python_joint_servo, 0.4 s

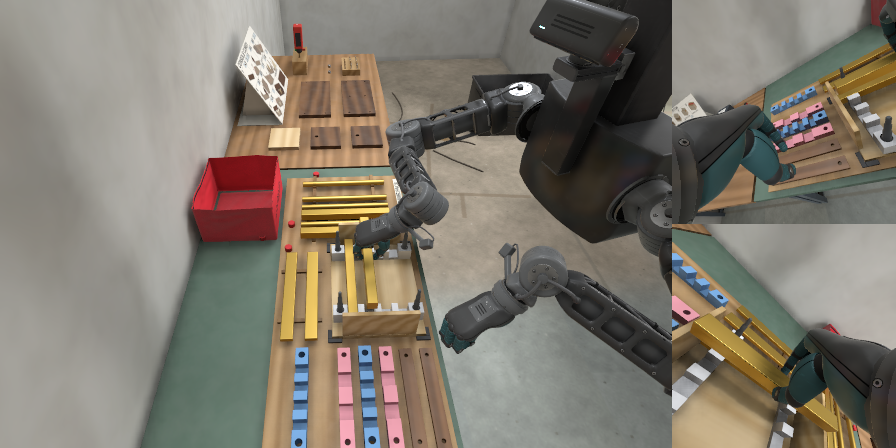R joints 73 14 -74 96 32 -110 77, 558 -17 926, 0 -18 -98, 96 -26 5, 10, tips 15 29 124, 15 64 125, 7 45 63, -11 43 56. L joints 53 72 -44 131 59 -83 53, 476 275 971, 0 0 -100, -100 0 0, 12, tips 15 -28 124, 15 -66 125, 6 -44 74, -10 -40 66. Torso joints 257. Base. Camera 811 599 1698, -19 -68 -70, -96 28 -1
right.servo_j([1.278, 0.249, -1.295, 1.675, 0.566, -1.911, 1.349])
right.gripper.move(0.010)
right.move_thumb(0.015, 0.029, 0.124)
right.move_index(0.015, 0.064, 0.125)
right.move_middle(0.007, 0.045, 0.063)
right.move_ring(-0.011, 0.043, 0.056)
left.servo_j([0.931, 1.252, -0.772, 2.293, 1.021, -1.445, 0.927])
left.gripper.move(0.012)
left.move_thumb(0.015, -0.028, 0.124)
left.move_index(0.015, -0.066, 0.125)
left.move_middle(0.006, -0.044, 0.074)
left.move_ring(-0.010, -0.040, 0.066)
torso.move(0.257)
base.move(0.000, 0.000, 0.000)

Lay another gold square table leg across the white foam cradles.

right.servo_j([1.262, 0.252, -1.305, 1.675, 0.552, -1.897, 1.355])
right.gripper.move(0.000)
right.move_thumb(0.016, 0.040, 0.122)
right.move_index(0.017, 0.053, 0.122)
right.move_middle(0.007, 0.044, 0.063)
left.servo_j([0.931, 1.252, -0.772, 2.293, 1.021, -1.444, 0.927])
left.move_index(0.015, -0.065, 0.125)
left.move_middle(0.006, -0.043, 0.074)
